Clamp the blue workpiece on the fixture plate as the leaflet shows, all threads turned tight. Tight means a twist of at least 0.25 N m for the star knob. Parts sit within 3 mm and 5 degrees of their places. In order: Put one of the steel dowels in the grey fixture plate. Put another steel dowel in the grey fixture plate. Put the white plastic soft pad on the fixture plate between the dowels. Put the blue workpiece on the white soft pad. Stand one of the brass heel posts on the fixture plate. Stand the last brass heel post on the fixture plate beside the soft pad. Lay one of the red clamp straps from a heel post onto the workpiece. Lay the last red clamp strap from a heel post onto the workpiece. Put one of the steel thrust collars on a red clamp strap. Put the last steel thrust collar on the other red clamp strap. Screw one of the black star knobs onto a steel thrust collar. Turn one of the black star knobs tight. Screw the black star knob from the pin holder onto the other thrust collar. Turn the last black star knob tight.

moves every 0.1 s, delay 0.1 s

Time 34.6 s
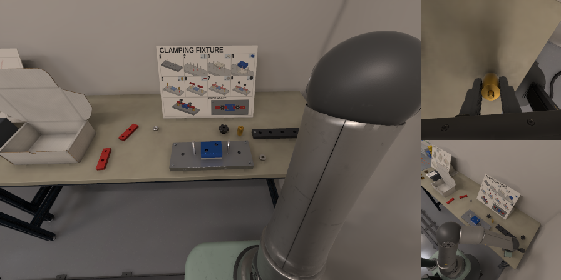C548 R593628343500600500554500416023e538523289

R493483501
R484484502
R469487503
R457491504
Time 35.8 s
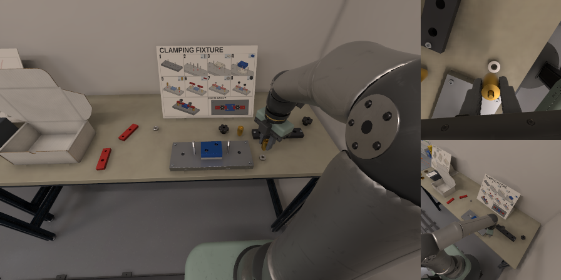C548 R544617347500600500554500416023e535518267

R456501504
R465504503
R480507502
R493509501
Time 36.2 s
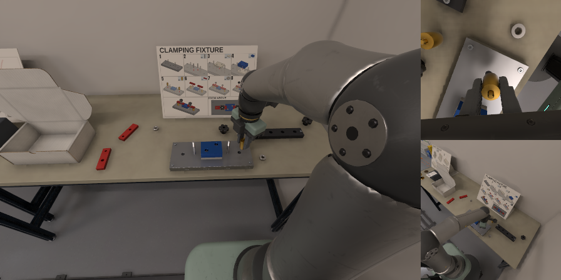C548 R526618349500600500554500416023e532518268

R499506500
R500502500
hold
hold
R500503500
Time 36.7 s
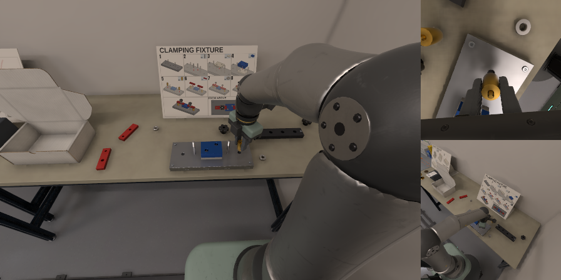C548 R525620349500600500554500416023e531518270

R500507500
R500509500
R500509500
R500509500
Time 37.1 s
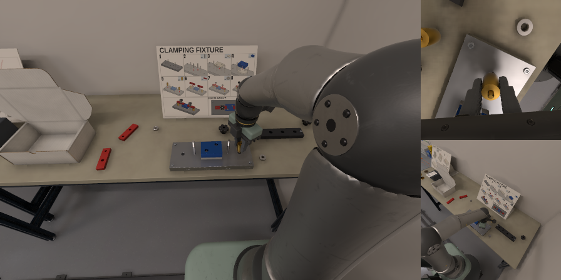C548 R525623349500600500554500416023e530518271

R500509500
hold
hold
hold
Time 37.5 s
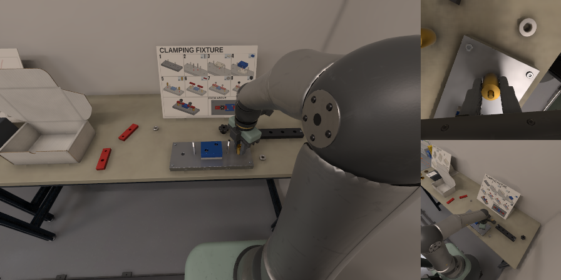C548 R525626349500600500554500416023e529519273

R500501500500501500513
hold
hold
hold
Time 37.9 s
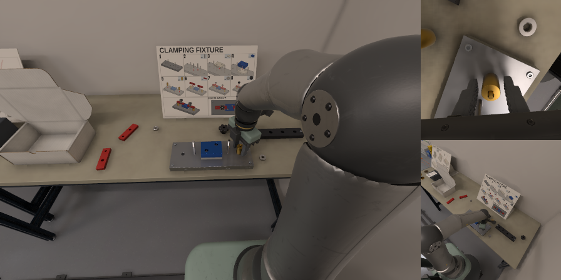C548 R525626349500600500553500415036e529519273

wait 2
R500492500
R500483500500499500500
R500469500500497500500
R501460504500496500500
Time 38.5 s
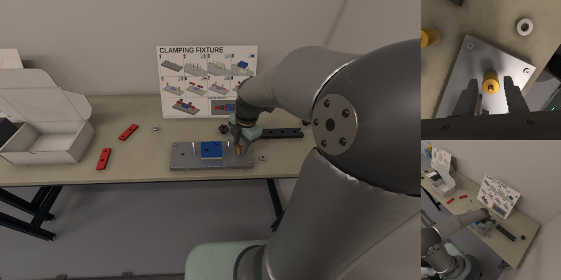C548 R525621349500600500554500416036e530518271

R502464514500494500500
R503475527500492500506
R505491539499490499500
R507503546500490500506e474511543
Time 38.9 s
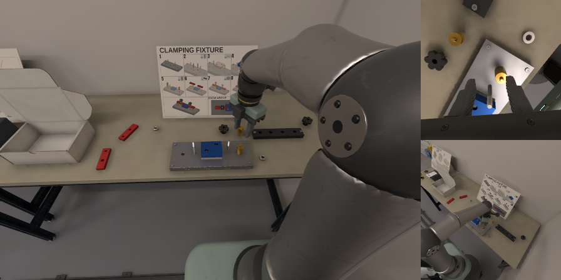C548 R526607357500600500563500422042e531518270

R506511545500491500500
R504514537500492500500
R504515522501494500500
R502514508501497500500
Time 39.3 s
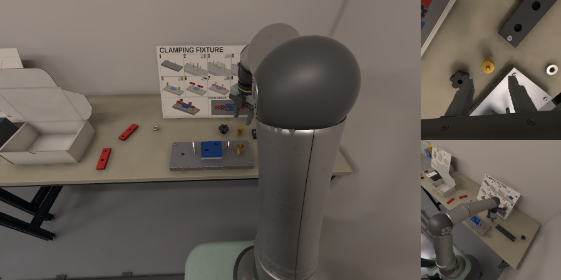C548 R529612375500600499572499431048e522524288

R500507501
hold
hold
hold
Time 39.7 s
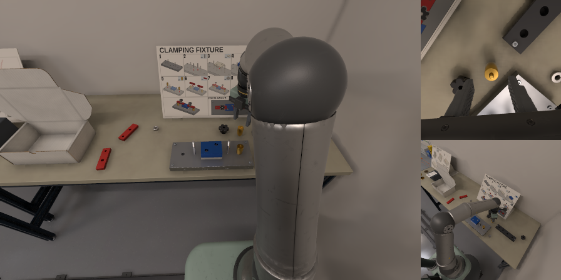C548 R529614376500600500573500432048e521525291

hold
R500504500500500500494
R500508500500500500488
R501515500
R501520499
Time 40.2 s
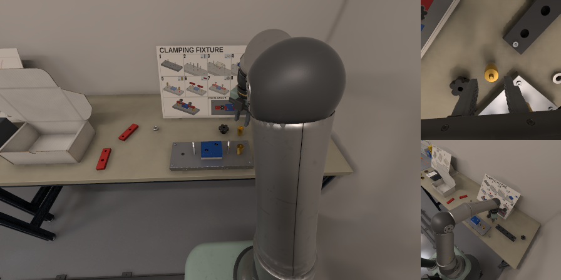C548 R529616376500600500573500432036e520525292

R500523500
R500522500
R500516500
R500510500
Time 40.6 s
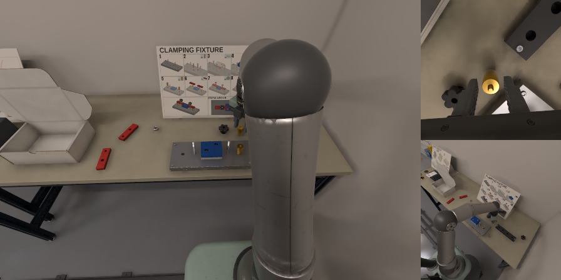C548 R529626376500600500573500432036e519527295

R500504500
R500501500
hold
R500500500500500500478
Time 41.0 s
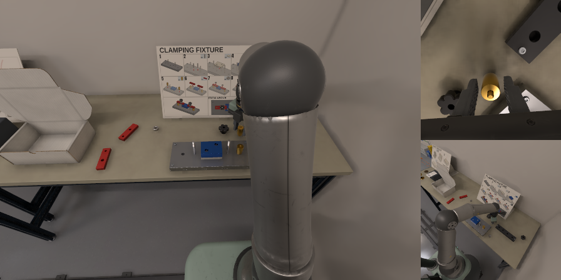C548 R529628375500600500573500432036e519527296

hold
hold
hold
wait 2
R500493500
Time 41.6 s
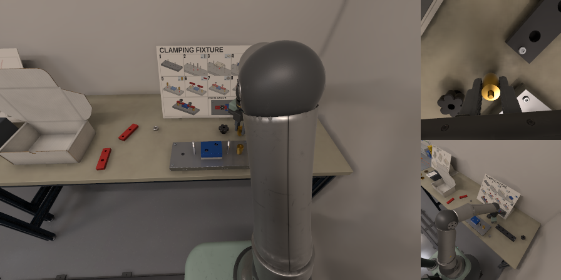C548 R529628375500600500573500432023e519527296

R499485499
R493480496
R484480492
R472479486
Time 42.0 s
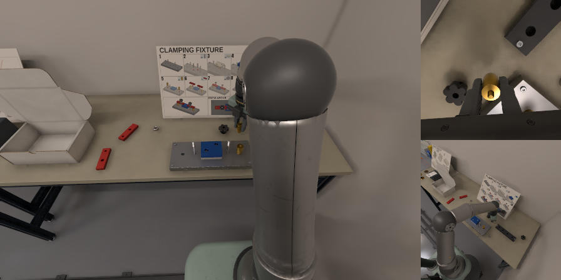C548 R527622374500600500573500432023e520526293

R462479481
R457479478
R456480478
R457481478
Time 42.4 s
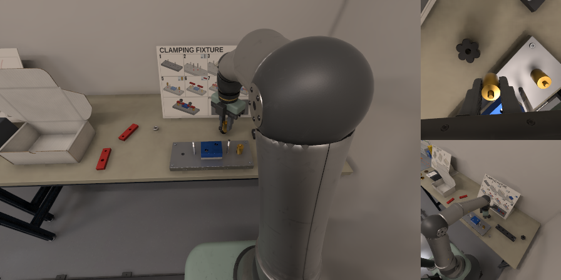C548 R510613366500600500573500432023e520522283

R456482478
R456481477
R456481477
R457482478
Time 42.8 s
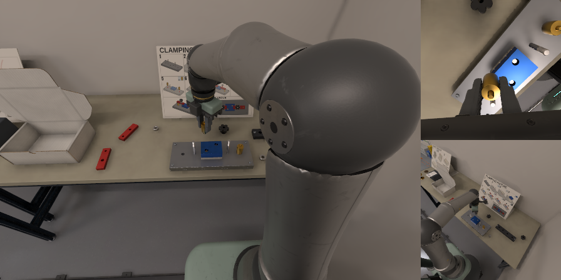C548 R491605356500600500573500432023e521520275

R459487479
R466502483
R476519488
R487534494
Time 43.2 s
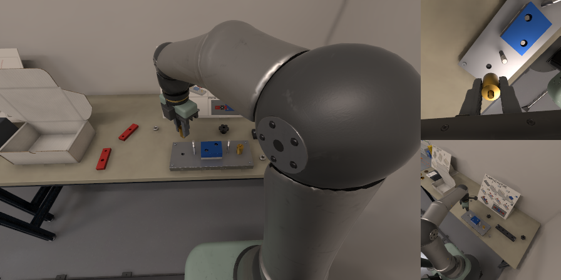C548 R474603348500600500573500432023e519520273

R496542498
R500535500
R500522500
R500509500
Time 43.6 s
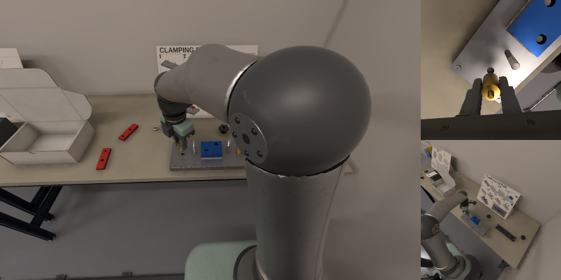C548 R472618346500600500573500432023e515521276

R501503500
hold
R500499500
hold
hold
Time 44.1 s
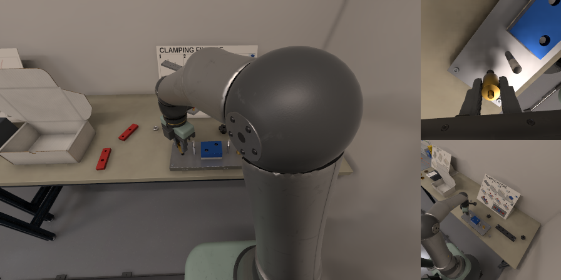C548 R472620346500600500573500432023e514522277

R500503500e495501499
R500506501
R499509500
R501510500
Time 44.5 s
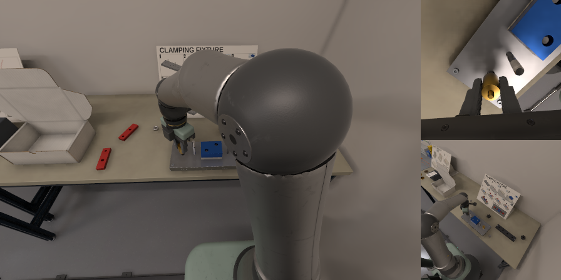C548 R472621347500600500573500432023e512522277

R500510500
R500508500
R500505500
hold
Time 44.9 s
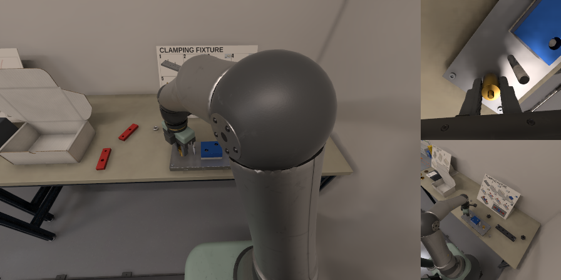C548 R472626347500600500573500432023e511523278

hold
R500501500500500500513
hold
R500500500
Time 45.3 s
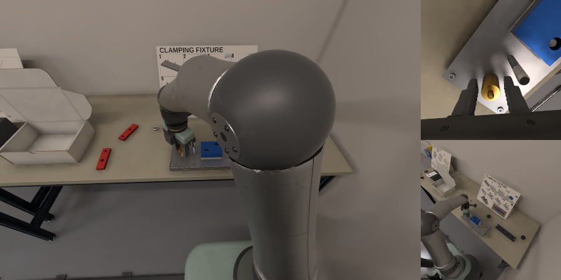C548 R472626347500600500573500432036e511523278

hold
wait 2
R500492500
R500482500
R499468500500497500500
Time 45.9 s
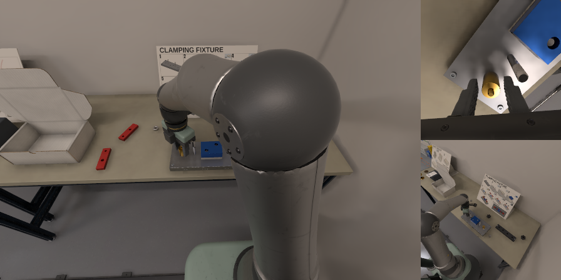C548 R472625347500600500573500432036e511522278

R496459500500494500500
R484464499500491500500
R470478499500488500504
R458495499500486499500
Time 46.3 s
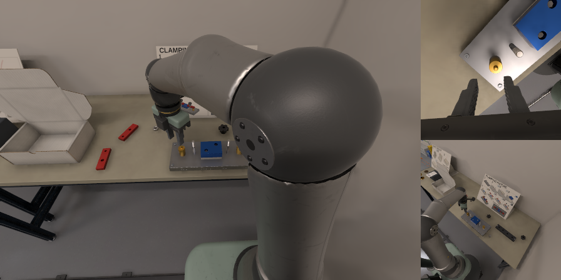C548 R467608347500600500580500440036e515521274

R451506498500484499506
R448511498500484500500
R448512498500485501500
R448512497500485501500
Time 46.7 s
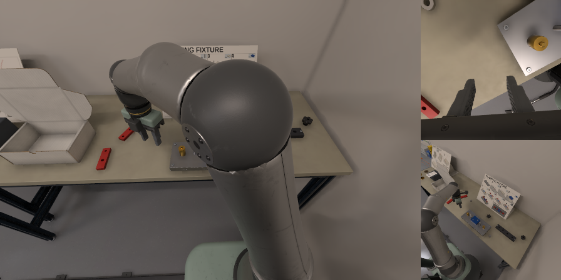C548 R446611346500600500592500461044e504525279

R448511497500484500504
R449511498500484500500
R448512499500484501504
R448512498500485501500
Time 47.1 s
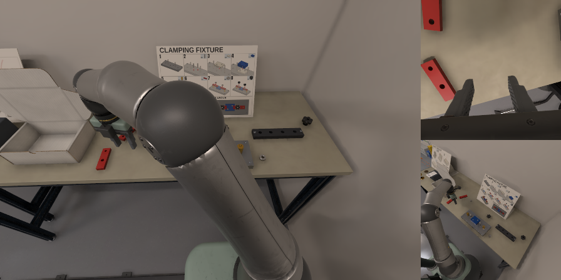C548 R423616345501600500599499484052e490533286

R450512498500485500500
R455514498500486500500
R463516498500488501500
R478515499501492501500
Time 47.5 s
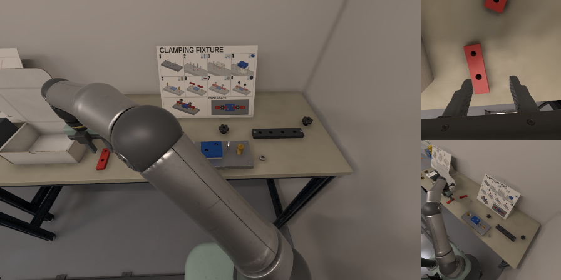C548 R402621344501600499600499506052e475546292

R492513500
R498507501
hold
R500500500
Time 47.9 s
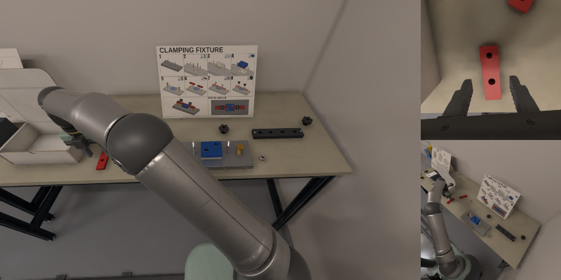C548 R398626344500600500599500511052e471551293

hold
R501501500500500500492
R501503501e498501498
R500507501500499500496e497502498
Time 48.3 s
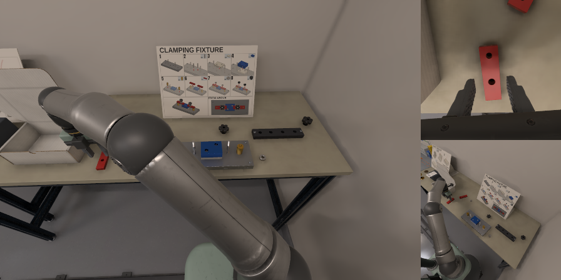C548 R398626344500600500599500511044e471551293

R499513500
R500517501
R500515501
R500510500
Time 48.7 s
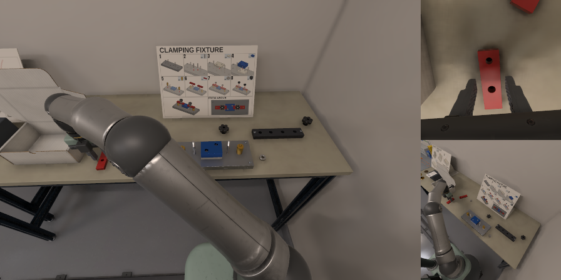C548 R398632344500600500599500512040e470553293

R500505500
hold
hold
R500499500500500500478
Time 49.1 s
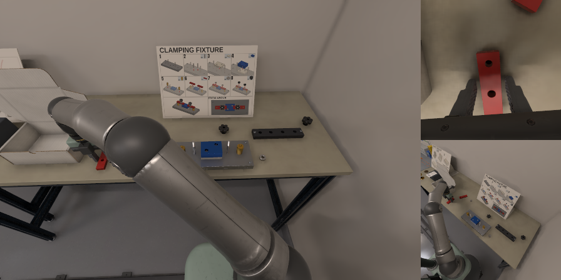C548 R398634344500600500599500512040e469553293

hold
hold
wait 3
R500493500
R501485500
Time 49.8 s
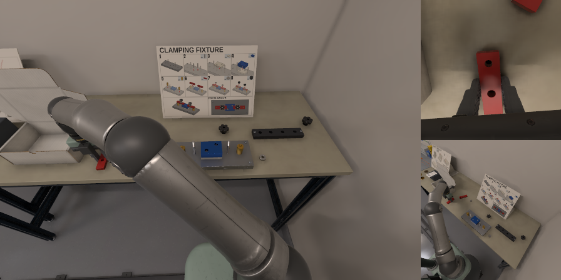C548 R398634344500600500599500512028e469553293

R508481500500496500500
R518481500500490500500
R533480501500483500500
R545480502500476500500
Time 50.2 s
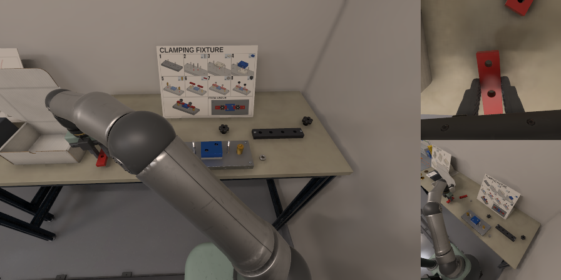C548 R402627344500600500598500519028e474549292

R552481502499473500500
R553483501499473499500
R553484502500473499500
R553484502500473500500
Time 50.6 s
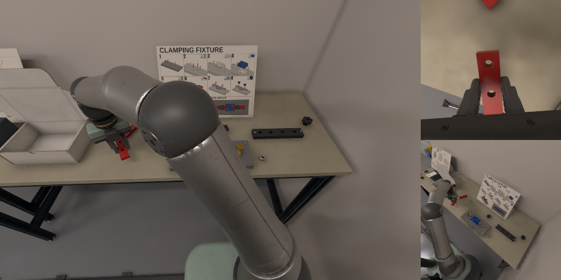C548 R423619345500600500583500555028e490535290

R554484502500473500500
R554484501500473499500
R553484501500473499500
R553484502500473499500
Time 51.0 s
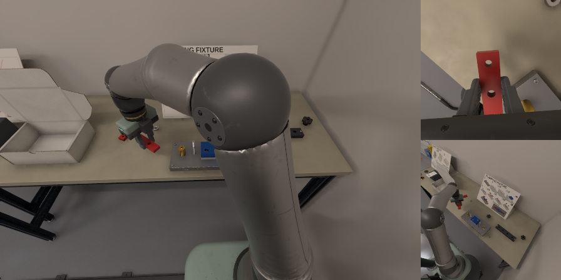C548 R447612346500600500553500584028e508525284

R553485502500472499500
R552486502500473500500
R545491502500477500500
R535497502500483499500
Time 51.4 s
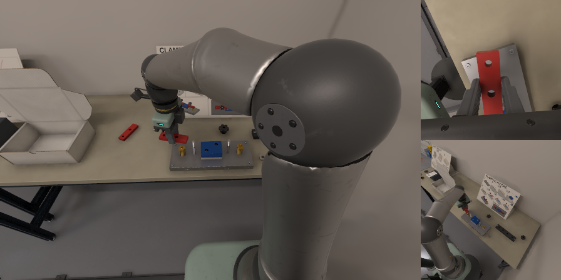C548 R471606346500600501514500599028e521520276

R520504501500490499500
R508508500500495500500
R501506500
hold
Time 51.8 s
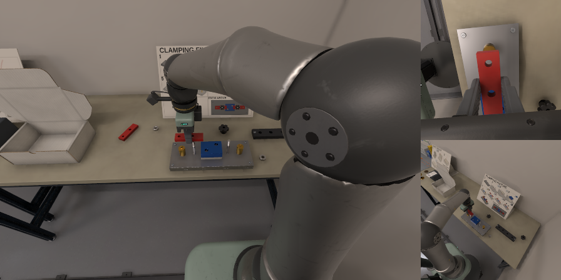C548 R481607347500600501496499600028e525519273

hold
R499503500
R500507500
R500510500
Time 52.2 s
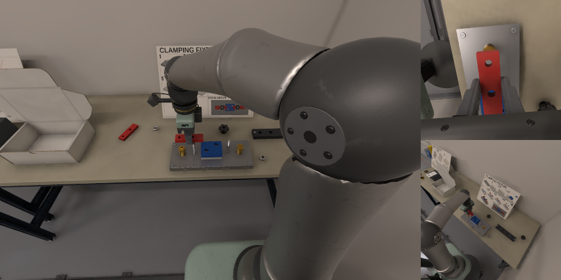C548 R481608347500600501496499600028e524519274

R500512500
R500515500
R500517500
R500515500
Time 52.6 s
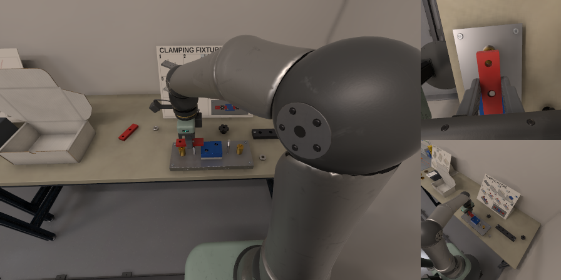C548 R481613347500600501496499600028e523520275

R500512500
hold
R500501500
hold
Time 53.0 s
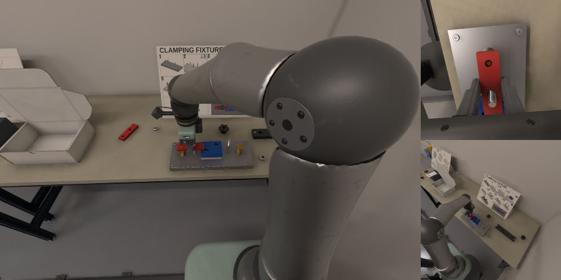C548 R481619347500600500496500600028e522520277

hold
R500501500500499500512
hold
hold
hold
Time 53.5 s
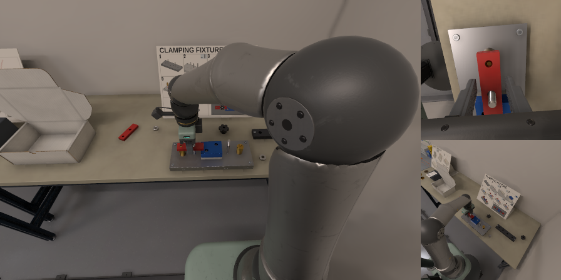C548 R481620347500600500495500600040e522520278

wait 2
R500491500
R498481501500502500500
R490472504500512500500
R479470509499522500500
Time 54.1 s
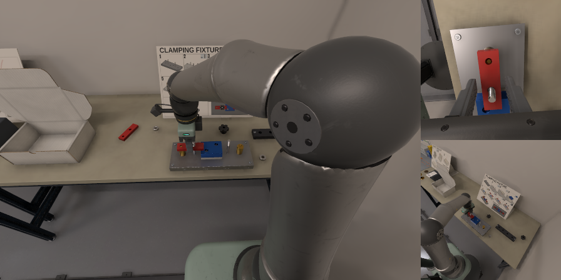C548 R480616347500600501497499600040e523520276

R468479514499529500500
R460492518500533500504
R457503520500533500500e469513524
R457509520500533500500
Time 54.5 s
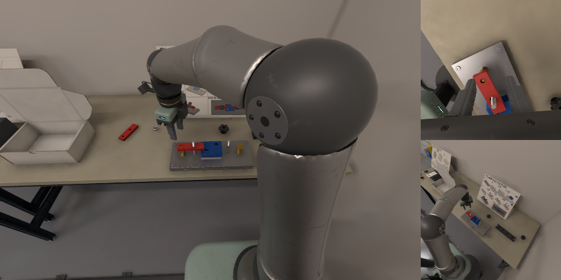C548 R470606352500600500531500595041e517522282

R457511519500534500500
R458511519500534500504
R458511519500533501500
R457512519501533501500
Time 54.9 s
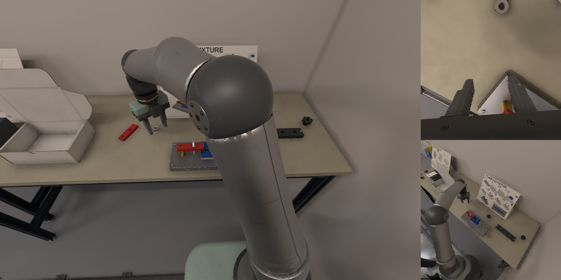C548 R448611362501600499578500562048e502530293

R458512520501534500500
R457512519500534500504
R458513519500533500500
R458513519501533501500
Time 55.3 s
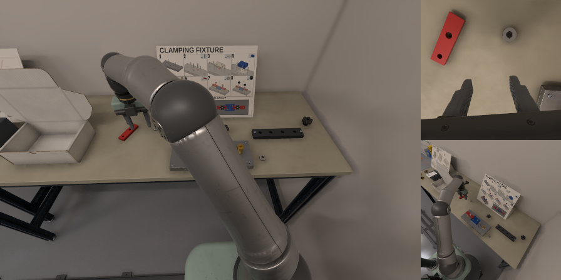C548 R429616370501600499599499515052e486544302

R461515518501531501500
R467516516500528500500
R479516510500519500500
R492514504501509501500
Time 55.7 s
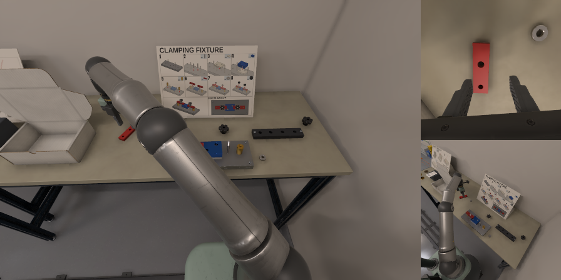C548 R414621377501600499596499473052e473565311

R498506501501503501500
hold
hold
hold
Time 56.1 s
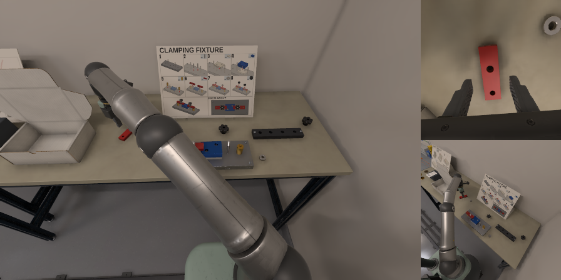C548 R410626379500600500592499461052e471568312

R501503501500500500492
R501508501500500500488
R501514501
R500517501
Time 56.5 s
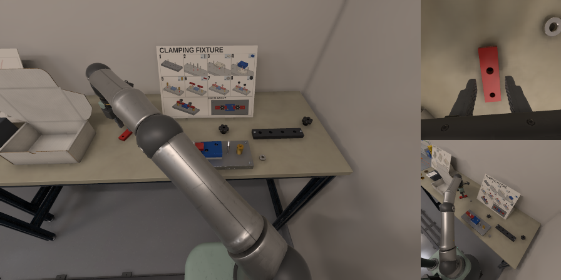C548 R410628379500600500592500461040e471568312

R500514500
R500509500
R500504500
hold
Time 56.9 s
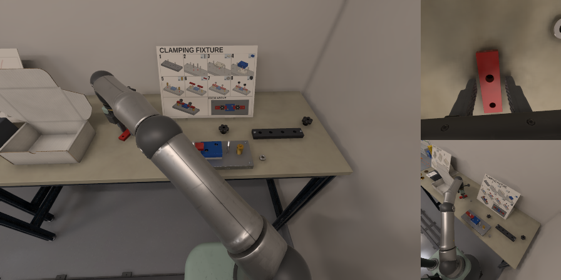C548 R410633379500600500592500461040e471569312

hold
R500499500500499500478
hold
R500500500
